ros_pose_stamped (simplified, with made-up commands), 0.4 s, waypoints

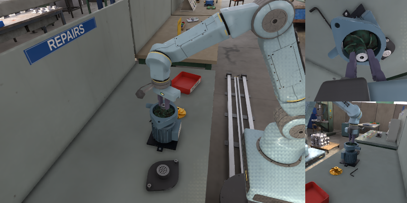R 549 61 186, 0 0 -100, -89 46 0, 23. Camera 388 629 648, 26 -75 -61, -96 -29 -6
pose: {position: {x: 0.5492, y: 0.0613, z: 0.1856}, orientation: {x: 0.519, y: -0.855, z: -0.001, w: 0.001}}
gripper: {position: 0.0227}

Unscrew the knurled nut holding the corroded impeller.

pose: {position: {x: 0.5484, y: 0.0738, z: 0.1857}, orientation: {x: 0.840, y: -0.543, z: -0.001, w: 0.000}}
gripper: {position: 0.0150}
